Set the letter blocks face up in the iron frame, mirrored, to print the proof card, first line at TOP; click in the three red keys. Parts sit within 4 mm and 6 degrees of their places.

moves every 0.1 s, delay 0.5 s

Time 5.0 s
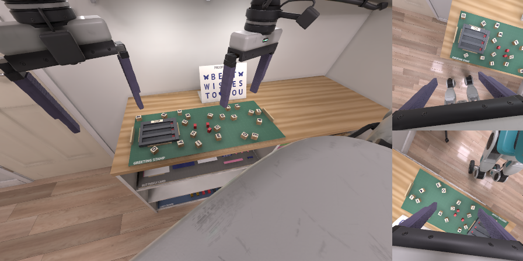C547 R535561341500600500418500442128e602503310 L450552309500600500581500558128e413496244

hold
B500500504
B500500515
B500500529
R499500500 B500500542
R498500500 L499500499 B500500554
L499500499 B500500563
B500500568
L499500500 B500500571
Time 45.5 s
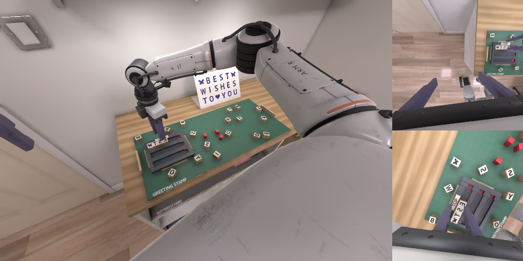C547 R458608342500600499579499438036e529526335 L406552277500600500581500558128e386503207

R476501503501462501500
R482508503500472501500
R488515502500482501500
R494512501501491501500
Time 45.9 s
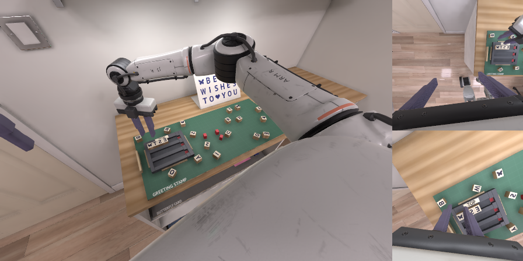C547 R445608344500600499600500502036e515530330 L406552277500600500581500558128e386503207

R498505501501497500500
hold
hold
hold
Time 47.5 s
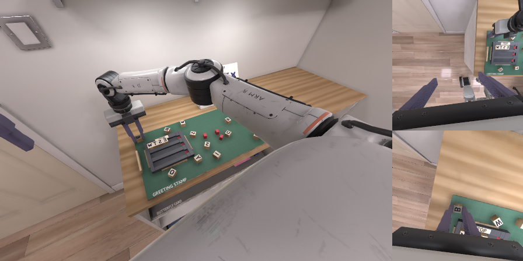C547 R434618345500600500584500555025e505538323 L406552277500600500581500558128e386503207

R513472499500485500500
R526491498500471499500
R536500499499461499500
R542500499499455500500e544493521
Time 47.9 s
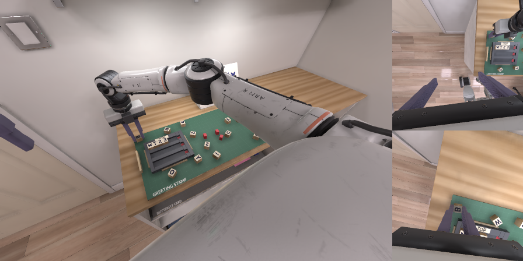C547 R434614345500600500584500555025e506536324 L406552277500600500581500558128e386503207

R544500498499452500500e545494518
R544501497499452499500e543496513
R541500498499455499500
R537501499499459499500
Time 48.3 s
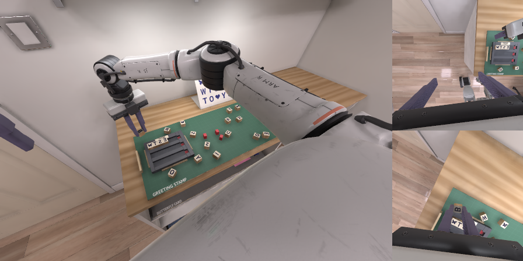C547 R444607345500600501556499583025e518531331 L406552277500600500581500558128e386503207

R528503499500469499500
R518507499500480499500
R508505500500490499500
R503502500
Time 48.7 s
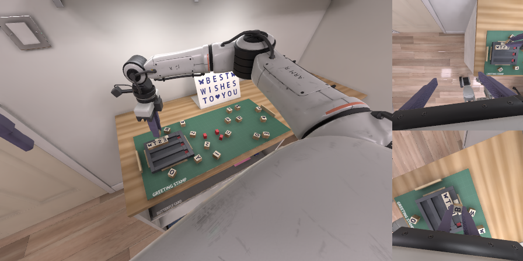C547 R463606344499600500488499599025e538528338 L406552277500600500581500558128e386503207

hold
hold
hold
R499508500
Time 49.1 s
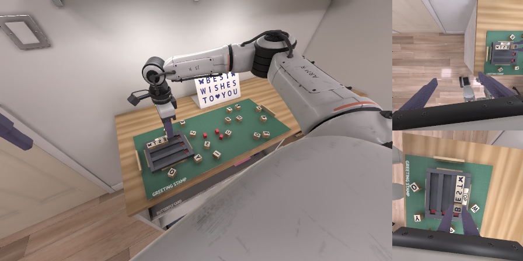C547 R471608344500600500455499589025e546529339 L406551277500600500581500558128e386502207

R499516500
R499516499
R498511499
R498508499
R498505499500500500510
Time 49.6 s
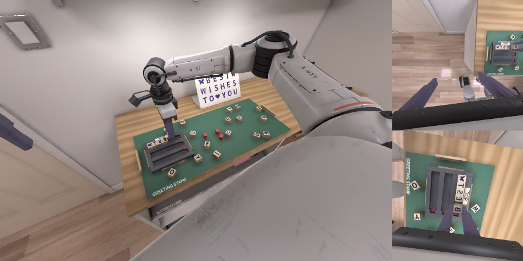C547 R472608344500600500455499589025e546530339 L406551277500600500581500558128e386502207

R499502500500500500507
hold
hold
hold
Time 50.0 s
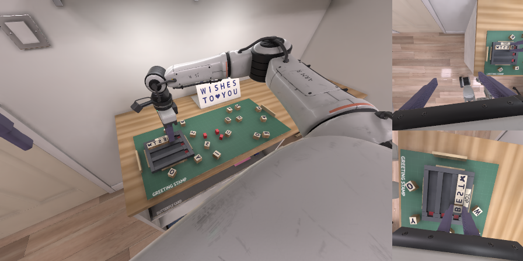C547 R471615343500600500455500589025e544532339 L406551277500600500581500558128e386502207

hold
hold
hold
hold
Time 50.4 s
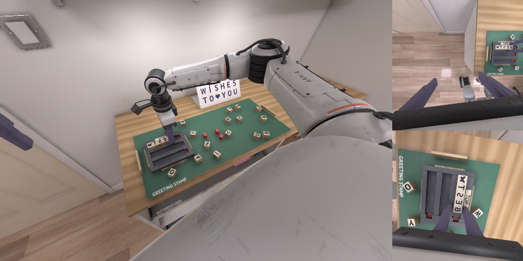C547 R471615343500600500455500589035e544533339 L406551277500600500581500558128e386502207

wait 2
R500485500
R501473502500500500504
R506479513500501500500
R511494525499502500500
R516500536499503500500
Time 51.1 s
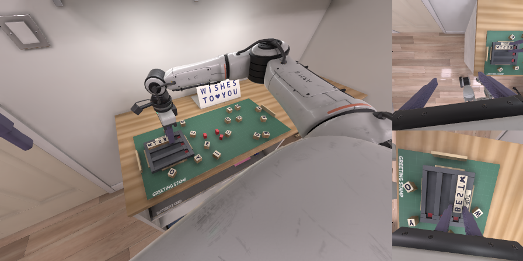C547 R471615343500600500455500589032e544533339 L406551277500600500581500558128e386502207

R519501541500503500500
R518500540501502500500
R516502536501503500500
R512509527e499502501
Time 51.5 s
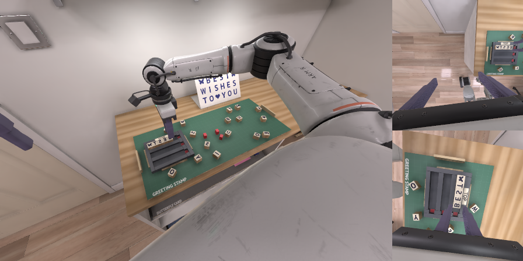C547 R472607347500600500456500590036e547530339 L406551277500600500581500558128e386503207

R508515517500501499500
R504511508
R501505503
hold
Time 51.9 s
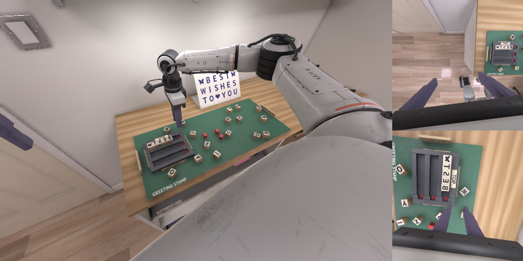C547 R480608364500600500460500592036e551531339 L406551277500600500581500558128e386502207

hold
hold
R500507500
R500513500500501501500
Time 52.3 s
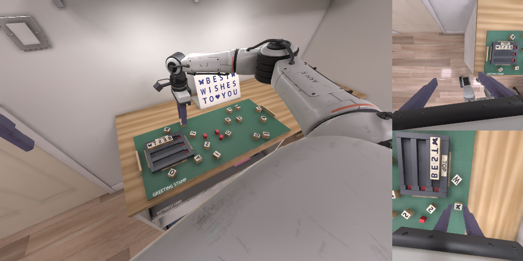C547 R483613371500600499461501592036e550533339 L406552277500600500581500558128e386503207

R500512500
R500506500501501500485
R500503500
R500501500500500500500
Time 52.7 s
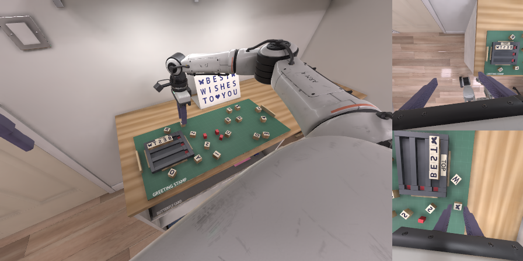C547 R483614371500600500461500592036e550534339 L406552277500600500581500558128e386503207

R500500500
hold
hold
R500497500
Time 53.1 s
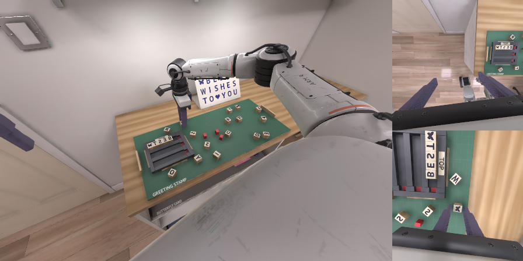C547 R483618371500600501463499593036e550535339 L406552277500600500581500558128e386503207

R500479500
R499463497
R495471482500498500500
R491490465500496499500
R489500456499496499500
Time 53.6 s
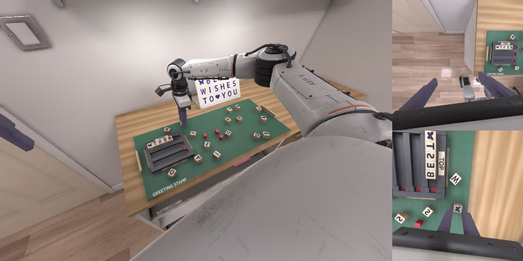C547 R483618371500600500462500593025e550535339 L406552277500600500581500558128e386503207

R488501454499496500500
R490504463499497500500
R494506475499498500500
R497505488
